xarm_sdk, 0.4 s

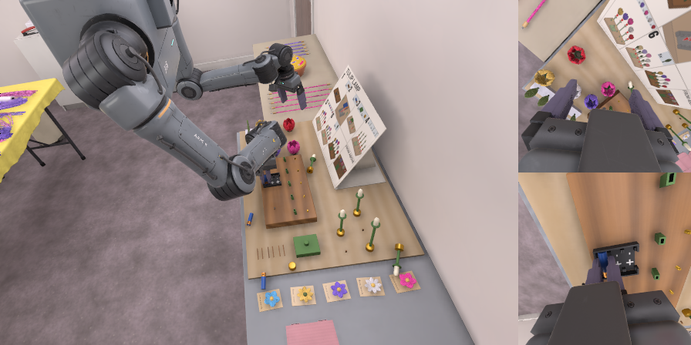R 269 37 54, 1 0 -100, 100 0 1, 13. L 423 281 215, 17 1 -99, 61 -78 10, 94. Base. Camera 293 -759 928, -4 69 -72, 99 -8 -13
right.set_servo_cartesian([268.5, 37.4, 54.4, 179.7, 0.3, 89.9])
right.set_gripper_position(117)
left.set_servo_cartesian([423.5, 280.7, 215.3, 174.4, -8.1, 38.9])
left.set_gripper_position(850)
base.move(0.0, 0.0, 0.0)

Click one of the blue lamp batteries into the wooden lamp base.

right.set_servo_cartesian([268.6, 37.5, 56.3, 179.7, 0.2, 89.8])
right.set_gripper_position(253)
left.set_servo_cartesian([423.4, 280.6, 214.8, 174.4, -8.1, 38.9])
base.move(-0.1, 0.0, 0.0)
